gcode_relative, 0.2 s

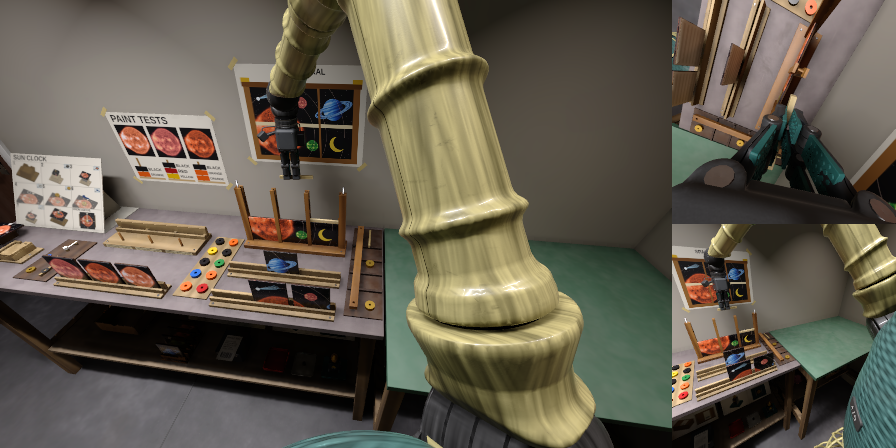R 806 -412 289, 0 1 -100, 79 -61 0, 6. Base. Head -38 37. Camera 119 -54 661, 63 -49 -60, -62 -79 0

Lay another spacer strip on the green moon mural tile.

G91 G1 X10.1 Y16.0 Z-17.1 A-0.5 B0.0 C-6.3 S0.4
